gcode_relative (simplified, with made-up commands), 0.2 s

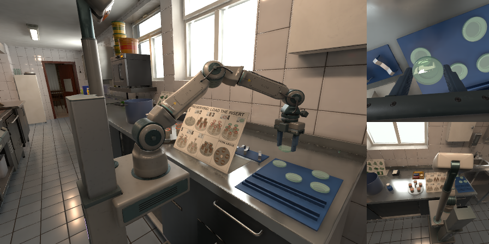R 585 -322 113, 0 0 -100, -23 -97 0, 57. Base. Camera -233 -610 429, 59 76 -25, 79 -62 -3

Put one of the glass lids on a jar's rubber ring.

G91 G1 X-3.2 Y46.6 Z27.4 A0.0 B0.2 C6.6 S49.1
